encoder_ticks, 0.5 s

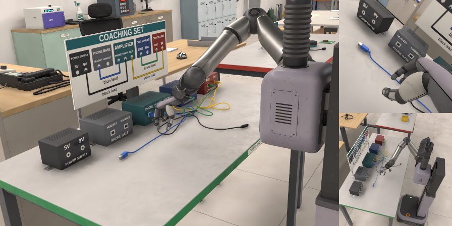R joints 130 29 44 120 64 35 -76, 482 12 75, -3 25 -97, 99 11 0, 12, tips 13 21 104, 13 56 105, 5 37 63, -8 34 56. Torso joints 678. Base. Camera -238 950 546, 56 -76 -34, -82 -58 -6
3532,2375,2546,3409,2776,2448,1185,12,13,21,104,13,56,105,5,37,63,-8,34,56,678,0,0,2048

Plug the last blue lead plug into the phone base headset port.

3532,2376,2545,3409,2775,2447,1185,13,13,22,104,13,57,105,5,37,63,-8,34,56,678,-14,83,2047
